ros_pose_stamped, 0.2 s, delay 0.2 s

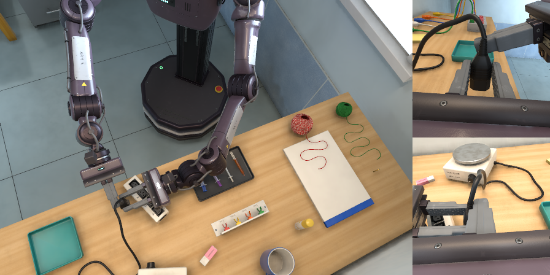R 816 101 125, 67 64 -38, 70 -72 1, 0. L 800 120 98, 70 -70 -10, -71 -71 0, 29. Camera 896 320 995, -39 -6 -92, -35 93 9
right_pose: {position: {x: 0.8162, y: 0.1013, z: 0.1250}, orientation: {x: -0.768, y: -0.314, z: -0.518, w: 0.208}}
right_gripper: {position: 0.0000}
left_pose: {position: {x: 0.7996, y: 0.1201, z: 0.0979}, orientation: {x: 0.685, y: -0.286, z: 0.619, w: 0.256}}
left_gripper: {position: 0.0293}

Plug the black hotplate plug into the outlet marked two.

right_pose: {position: {x: 0.8075, y: 0.1117, z: 0.1286}, orientation: {x: -0.764, y: -0.320, z: -0.517, w: 0.217}}
left_pose: {position: {x: 0.8012, y: 0.1166, z: 0.0952}, orientation: {x: 0.689, y: -0.288, z: 0.615, w: 0.254}}
left_gripper: {position: 0.0202}
